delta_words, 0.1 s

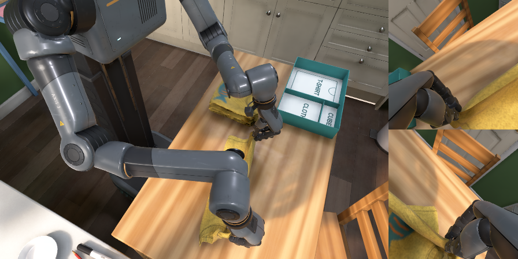R 97 655 174, -32 94 10, 89 34 -30, 0, tips 16 36 124, 24 51 125, 6 52 125, -13 48 121. L 200 654 463, -32 94 10, -89 -34 32, 0, tips 13 -42 123, 24 -50 125, 6 -54 126, -13 -47 120. Base. Camera 1541, -1 80 60, 100 1 0

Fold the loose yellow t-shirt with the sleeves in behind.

R left 19 up 20 away 6 tipright 3t504532485i498481491m500490495r500500500 L left 19 up 21 away 6 tipnear 1 tipright 3 open 1t508471486i498518492m500512494r499500500 B500500500
